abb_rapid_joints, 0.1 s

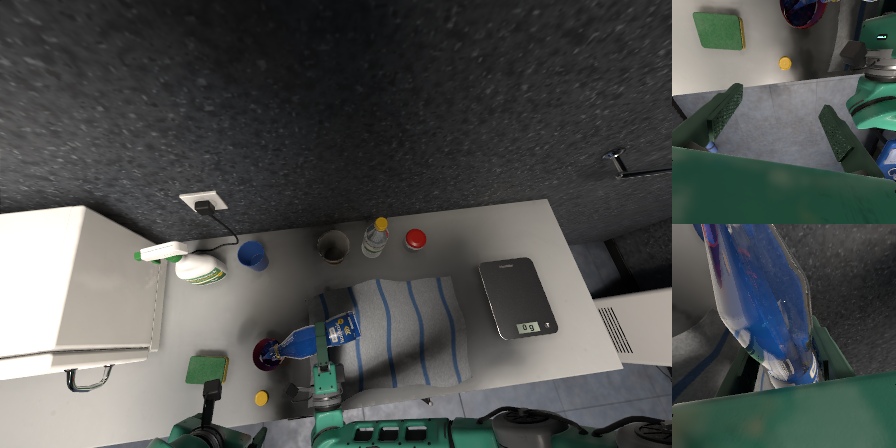R joints -77 -26 39 48 55 111 -3, 301 3 131, 97 -25 -1, 0 -6 100, 55. L joints -6 -64 34 131 135 127 105, 184 216 217, 0 0 -100, -59 -81 0, 104. Torso joints 487. Base. Head -22 68. Camera 253 -21 864, 35 -14 -93, -37 -93 0
T_ROB_R: MoveAbsJ [-77.3,-26.4,38.6,48.0,55.3,111.4,-2.9], vmax, fine, tool0;
T_ROB_R: g_MoveTo 54.5;
T_ROB_L: MoveAbsJ [-6.0,-63.7,34.3,131.3,134.9,127.1,104.9], vmax, fine, tool0;
T_ROB_L: g_MoveTo 103.7;
Set_torso [486.6];
Set_base [0.0,0.0,0.0];
Set_head [-21.9,67.9];

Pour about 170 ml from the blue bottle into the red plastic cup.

T_ROB_R: MoveAbsJ [-77.4,-26.0,38.1,47.8,55.7,111.1,-1.0], vmax, fine, tool0;
T_ROB_R: g_MoveTo 51.3;
